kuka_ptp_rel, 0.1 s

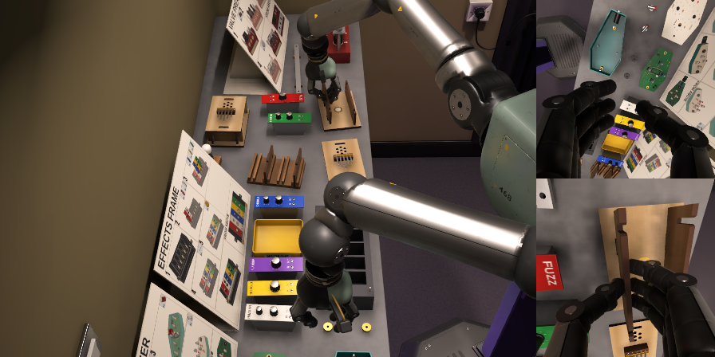R joints 9 106 -68 67 -49 34 -94, 131 -803 73, -16 4 -99, -93 32 16, 0, tips 0 -8 144, 23 9 146, 0 9 146, -23 9 147. L joints 127 2 -117 77 -74 41 -28, 564 -4 329, 0 0 -100, 98 -18 0, 22, tips 0 21 145, 23 -19 147, 0 -19 147, -23 -19 147. Torso joints 766. Base. Camera 819 468 1304, -23 -63 -74, -91 41 -6

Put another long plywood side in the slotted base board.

R: PTP_REL {A1 -0.36, A2 -0.46, A3 0.30, A4 -0.43, A5 -0.18, A6 -0.03, A7 -0.10}
R: GRIP(0.5)
L: GRIP(22.3)
